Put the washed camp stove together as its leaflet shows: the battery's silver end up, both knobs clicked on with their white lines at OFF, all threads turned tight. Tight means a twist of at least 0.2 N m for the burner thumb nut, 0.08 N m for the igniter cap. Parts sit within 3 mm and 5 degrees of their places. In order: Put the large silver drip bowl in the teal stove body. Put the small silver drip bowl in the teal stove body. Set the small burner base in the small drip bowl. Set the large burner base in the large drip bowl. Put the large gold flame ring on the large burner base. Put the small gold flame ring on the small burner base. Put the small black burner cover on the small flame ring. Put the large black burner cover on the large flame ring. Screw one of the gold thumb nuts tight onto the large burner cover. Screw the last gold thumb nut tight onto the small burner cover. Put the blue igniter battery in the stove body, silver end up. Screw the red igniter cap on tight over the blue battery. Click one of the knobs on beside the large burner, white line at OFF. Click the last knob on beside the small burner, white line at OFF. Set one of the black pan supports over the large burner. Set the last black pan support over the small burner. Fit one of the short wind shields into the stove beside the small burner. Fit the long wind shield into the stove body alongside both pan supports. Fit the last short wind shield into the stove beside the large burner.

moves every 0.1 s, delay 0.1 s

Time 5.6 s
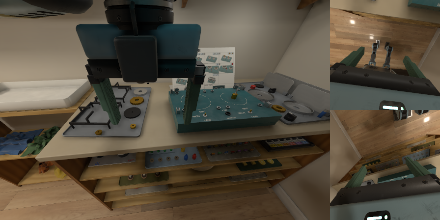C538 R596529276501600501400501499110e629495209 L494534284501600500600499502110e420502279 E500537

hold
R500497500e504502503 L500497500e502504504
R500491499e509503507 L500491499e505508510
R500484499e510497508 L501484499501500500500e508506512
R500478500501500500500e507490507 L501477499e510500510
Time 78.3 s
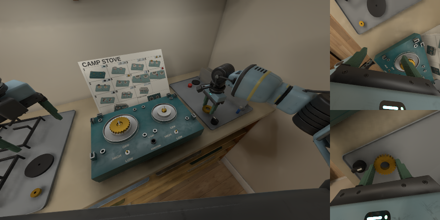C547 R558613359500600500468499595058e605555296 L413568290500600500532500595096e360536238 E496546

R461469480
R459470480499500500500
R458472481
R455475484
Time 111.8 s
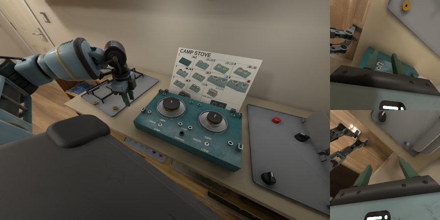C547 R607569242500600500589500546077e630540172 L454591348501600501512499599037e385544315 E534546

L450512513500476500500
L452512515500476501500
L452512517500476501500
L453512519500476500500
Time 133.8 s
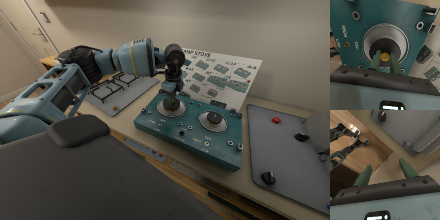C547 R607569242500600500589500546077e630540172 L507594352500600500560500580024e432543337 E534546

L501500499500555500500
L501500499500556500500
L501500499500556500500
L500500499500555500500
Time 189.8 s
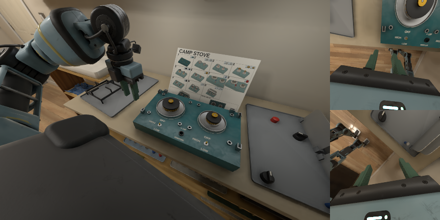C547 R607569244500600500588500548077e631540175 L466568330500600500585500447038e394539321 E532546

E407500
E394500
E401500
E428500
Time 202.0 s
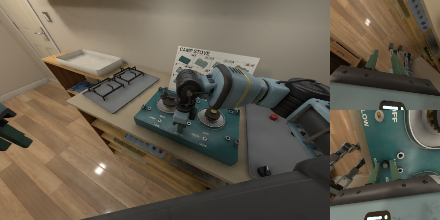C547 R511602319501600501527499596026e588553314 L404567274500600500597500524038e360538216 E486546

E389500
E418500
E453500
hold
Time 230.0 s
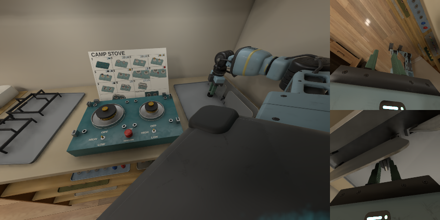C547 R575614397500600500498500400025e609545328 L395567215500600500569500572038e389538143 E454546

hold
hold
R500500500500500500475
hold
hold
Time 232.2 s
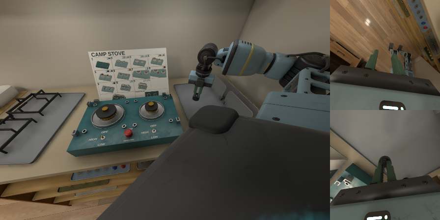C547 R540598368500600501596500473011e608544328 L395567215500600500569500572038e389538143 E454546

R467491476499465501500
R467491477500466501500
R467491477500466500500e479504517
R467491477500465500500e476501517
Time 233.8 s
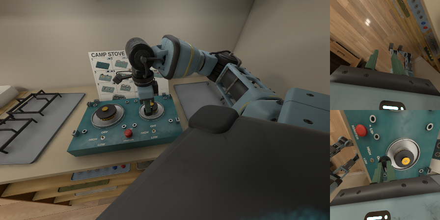C547 R479585328500600500470500595011e553550351 L395567215500600500569500572038e389538143 E454546

R463505481500466501500e462492497
R463505482500466501500e461498495
R463506483500465501500
R463506483500465501500
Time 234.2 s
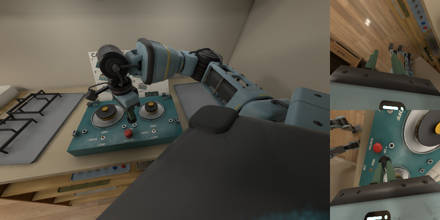C547 R463587320500600500426500567011e536547349 L395567215500600500569500572038e389538143 E454546

R463505483500466501500
R463507483500466500500
R462506484500465501500
R464505485500467501500
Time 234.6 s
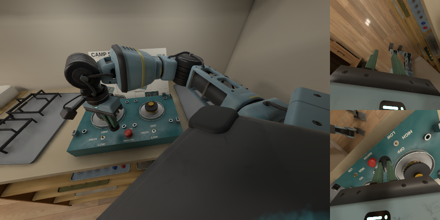C547 R446590312500600500402500520011e518548344 L395567215500600500569500572038e389538143 E454546

R471505487500473501500
R480503491500481501500
R490502496500490501500
R497500499
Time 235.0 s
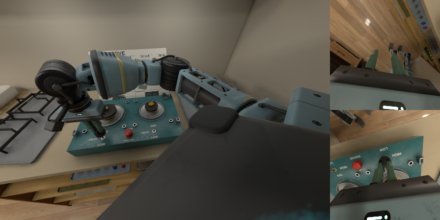C547 R435592307500600500401500484011e506549338 L395567215500600500569500572038e389538143 E454546

R500500500
hold
hold
R501507500501500499500
R501514500
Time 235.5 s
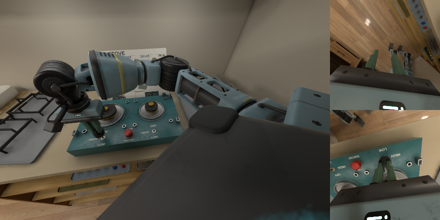C547 R435592307499600500401499483011e506549337 L395567215500600500569500572038e389538143 E454546

R501514499
R500510500
R500510500
R500511500
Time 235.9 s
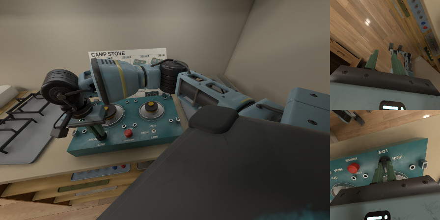C547 R435598306500600501401500483011e506551337 L395567215500600500569500572038e389538143 E454546

R500511500
R500512500500499500500
hold
hold
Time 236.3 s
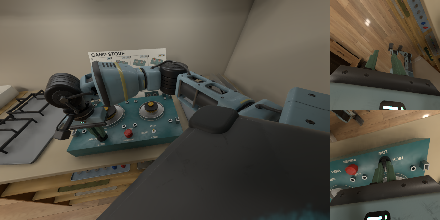C547 R435599307500600502402500482011e505553337 L395567215500600501569500572038e388538143 E454546

R500508500
R500504500
R500500500
R500497500
R500496500
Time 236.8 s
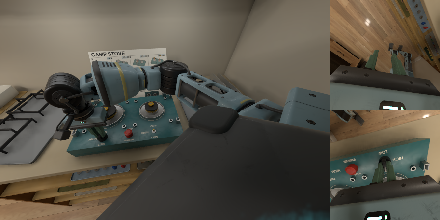C547 R435599306500600502402500482011e506552337 L395567215500600500569500572038e389538143 E454546

hold
hold
R500496500499500500512
hold
hold
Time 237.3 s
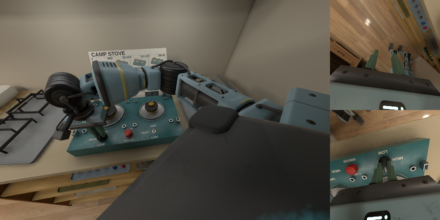C547 R435598306499600501402499482021e506552337 L395567215500600500569500572038e389538143 E454546

hold
hold
hold
hold
R501486500
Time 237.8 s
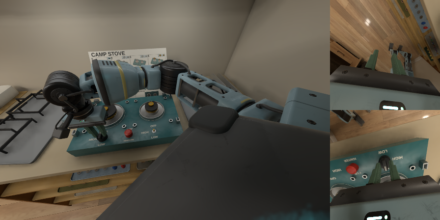C547 R435598306500600501402500482023e506552337 L395567215500600500569500572038e389538143 E454546

R500472500
R500469500
R500474499
R500485500499500500500
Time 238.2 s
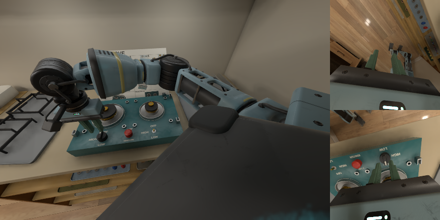C547 R435589307500600501402500482023e506547337 L395567215500600500569500572038e389538143 E454546

R500495500
hold
hold
hold
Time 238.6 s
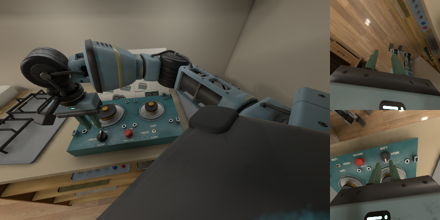C547 R435585306500600500402500482023e505545337 L395567215500600500569500572038e389538143 E454546

B501502495
B502506487
B503511478
B505515470
B507518461
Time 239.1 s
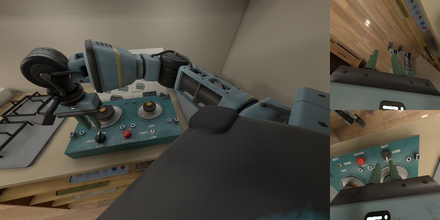C547 R435585306500600500402500482023e505545337 L395567215500600500569500572038e388538143 E454546

B508522453
B509525446
B510528440
B511531435
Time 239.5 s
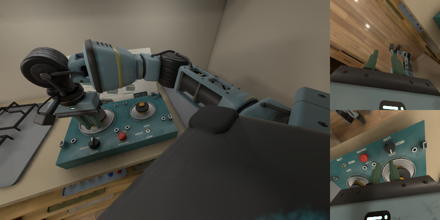C547 R435585306500600500402500482023e505545337 L395567215500600500569500572038e389538143 E454546

B512533430
B513534426
B514535423
B515536422
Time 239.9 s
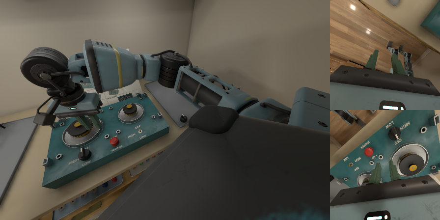C547 R435585306500600500402500482023e505545337 L395567215500600500569500572038e389538143 E454546

B515537421
B514536422
B513535424
B513534426
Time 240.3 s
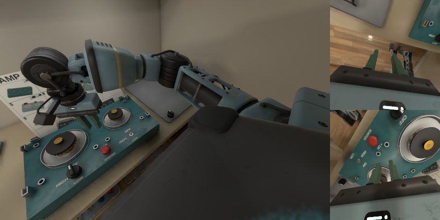C547 R435585306500600500402500482023e506545337 L395567215500600500569500572038e389538143 E454546

B513532430
B512530434
B510528440
B509526446
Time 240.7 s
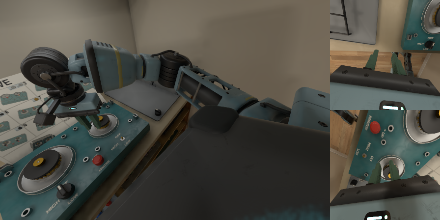C547 R435585306500600500402500482023e506545337 L395567215500600500569500572038e389538143 E454546

B508522453
B506518460
B505514469
B503511478
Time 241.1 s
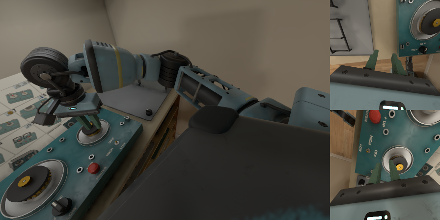C547 R435585306500600500402500482023e506545337 L395567215500600500569500572038e389538143 E454546

B502507487
hold
hold
hold
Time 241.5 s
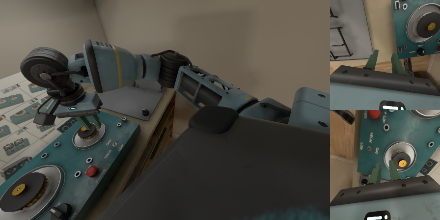C547 R435585306500600500402500482023e506545337 L395567215500600500569500572038e389538143 E454546

hold
hold
hold
hold
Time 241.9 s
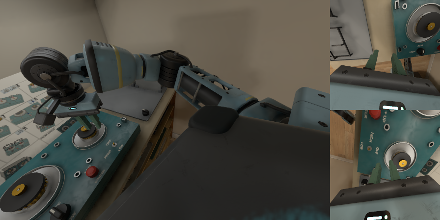C547 R435585306500600500402500482023e505545337 L395567215500600500569500572038e389538143 E454546

hold
E510500
E535500
E568500
E598500
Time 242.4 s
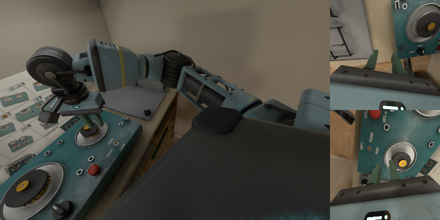C547 R439585309500600500401500487023e510545337 L394567220500600500572500569038e385538148 E457546

E615500
E613500
E593500
E559500
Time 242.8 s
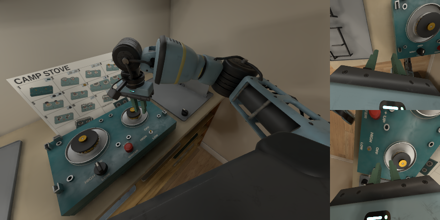C547 R480585328500600500405500531023e556545322 L401567267500600500595500530038e361538206 E483546

hold
hold
hold
hold
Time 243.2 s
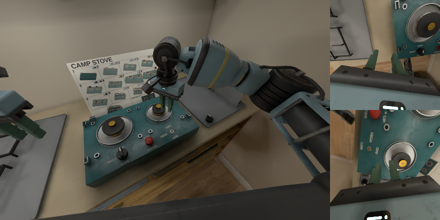C547 R501585330500600500413500550023e574545308 L411567287500600500599500511038e360538235 E494546

hold
hold
R508501502500509500503
R517503504500518500500
R526504505500526500500
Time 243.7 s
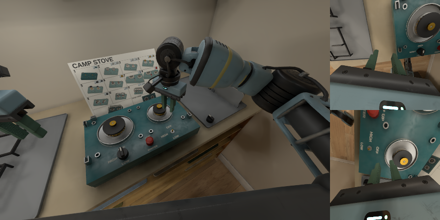C547 R504585331500600500419500558026e576545308 L411567287500600500599500510038e360538235 E494546

R530505506499531500500
R533506507499534500500
R532506507500534499500
R532507507500534499500
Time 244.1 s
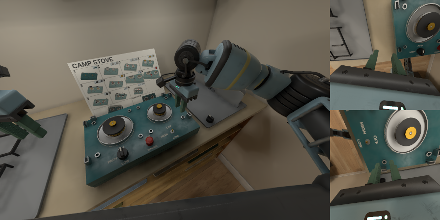C547 R517587334499600500454500589026e586547306 L411567287500600500599500510038e360538235 E494546

R532508506499534500500
R533509507499534500500
R533511507500534499500
R532513507500534499500
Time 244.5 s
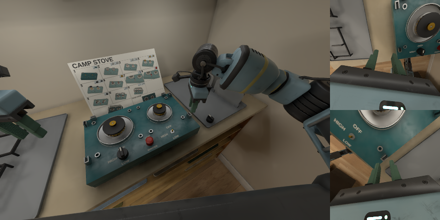C547 R531591337500600500505500600026e598550302 L411567287500600500599500510038e360538235 E494546

R532513507500534500500
R532515507499534500500
R532516507499534500500
R532517507500534500500
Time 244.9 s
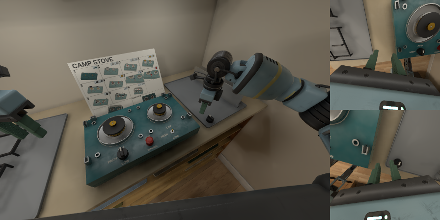C547 R545597340500600500554501584026e607553297 L411567287500600500599500510038e360538235 E494546

R530515507500532500500
R524512505500525499500
R517508504500518499500
R509504502500509500500
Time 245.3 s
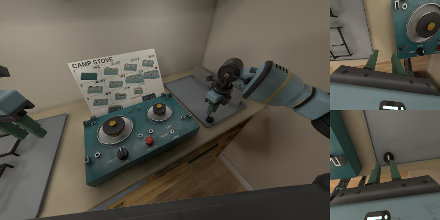C547 R557604343500600500584500554026e614556292 L411567287500600500599500510038e360538235 E494546

hold
R500500500500500500500
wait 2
R501508500500497500500
R502516500500495499500
